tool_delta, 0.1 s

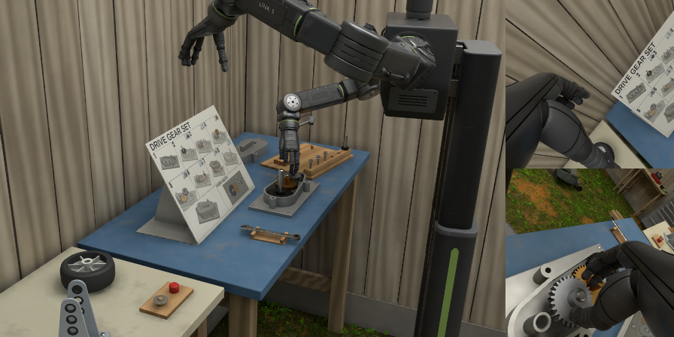R 144 695 1783, 0 100 -1, 3 -1 -100, 35, tips 12 15 105, 20 63 105, 5 64 106, -8 34 52, -18 33 47. L -94 279 1338, 0 100 0, 79 0 -61, 81, tips 13 10 103, 18 -89 104, 3 -90 105, -11 -90 102, -24 -88 86. Base. Camera 782, 1 37 93, 100 -2 0

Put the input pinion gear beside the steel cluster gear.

R500500496500500500501t500499500i500500500m500499500r500500502l500500501 L500500500 B500500500
